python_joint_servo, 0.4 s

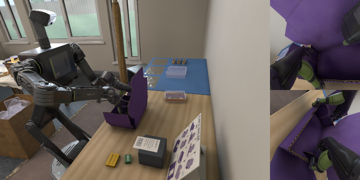R joints 85 29 -107 86 74 -38 -25, 571 -83 50, 39 -25 -89, 17 97 -19, 14, tips 18 25 107, 18 65 107, 6 43 71, -10 41 63, -22 39 57. L joints 25 3 -34 106 -20 -98 48, 510 94 71, 14 5 -99, -92 -36 -15, 96, tips 15 17 119, 21 -109 121, 4 -123 115, -12 -110 119, -29 -108 100. Torso joints 419. Base. Camera 904 -820 658, -31 83 -46, 95 31 -8
right.servo_j([1.485, 0.513, -1.859, 1.494, 1.284, -0.663, -0.436])
right.gripper.move(0.014)
right.move_thumb(0.018, 0.025, 0.107)
right.move_index(0.018, 0.065, 0.107)
right.move_middle(0.006, 0.043, 0.071)
right.move_ring(-0.010, 0.041, 0.063)
right.move_little(-0.022, 0.039, 0.057)
left.servo_j([0.442, 0.052, -0.595, 1.856, -0.354, -1.708, 0.839])
left.gripper.move(0.096)
left.move_thumb(0.015, 0.017, 0.119)
left.move_index(0.021, -0.109, 0.121)
left.move_middle(0.004, -0.123, 0.115)
left.move_ring(-0.012, -0.110, 0.119)
left.move_little(-0.029, -0.108, 0.100)
torso.move(0.419)
base.move(0.000, 0.000, 0.000)

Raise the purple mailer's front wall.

right.servo_j([1.644, 0.598, -1.798, 1.614, 1.450, -0.795, -0.484])
right.gripper.move(0.015)
right.move_thumb(0.017, 0.026, 0.106)
right.move_index(0.018, 0.067, 0.107)
right.move_middle(0.006, 0.043, 0.073)
right.move_ring(-0.010, 0.040, 0.066)
right.move_little(-0.021, 0.039, 0.059)
left.servo_j([0.438, 0.050, -0.585, 1.835, -0.335, -1.708, 0.836])
left.move_thumb(0.015, 0.014, 0.120)
left.move_middle(0.004, -0.115, 0.119)
left.move_little(-0.028, -0.108, 0.100)
